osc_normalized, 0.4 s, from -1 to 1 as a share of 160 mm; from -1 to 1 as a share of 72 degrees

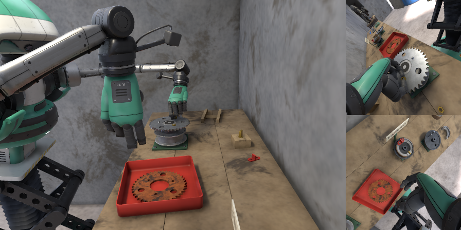R 449 -311 1059, 0 65 -76, -1 -76 -65, 39, tips 16 19 124, 24 74 125, 6 73 125, -10 40 66, -22 39 60. L 570 141 912, 0 0 -100, 37 93 0, 2, tips 16 -34 106, 19 -58 108, 6 -45 63, -10 -43 55, -22 -42 51. Base. Camera 496 -802 1249, 6 95 -32, 99 -9 -7

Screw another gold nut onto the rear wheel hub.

[0.000, 0.000, 0.000, 0.000, 0.000, 0.000, 0.19, 0.000, 0.000, 0.000, 0.000, 0.000, 0.000, 0.000, 0.000, 0.000, 0.000, 0.000, 0.000, 0.000, 0.000, 0.000, -0.001, 0.001, 0.004, 0.002, 0.000, -0.310, 1.00, 0.000, 0.000, 0.000, 0.000, 0.000, 0.000, 0.000, 0.000, 0.000, 0.000, 0.000, 0.000, 0.000, 0.000, 0.000, 0.000, 0.000, 0.000]
